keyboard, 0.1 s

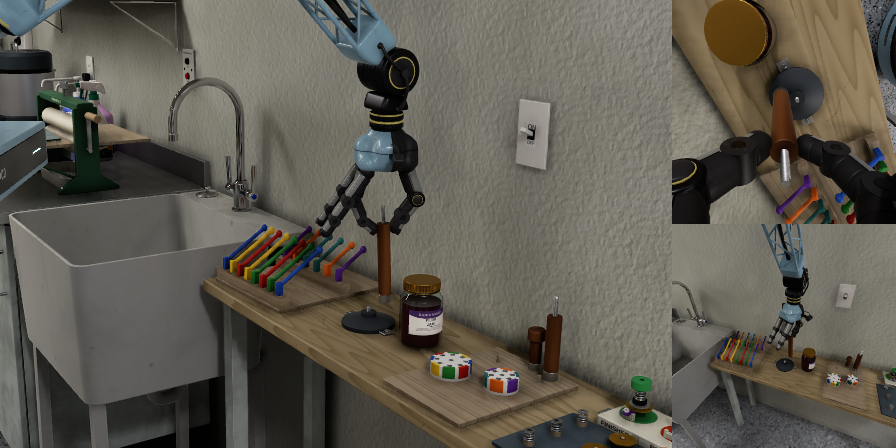R 91 410 1583, 0 100 7, -99 1 -12, 18, tips 0 -22 175, 30 108 170, 0 19 177, -30 108 170. Camera 612, 0 25 97, 100 -1 0

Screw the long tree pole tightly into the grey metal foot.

> a6 f3 w4 x14
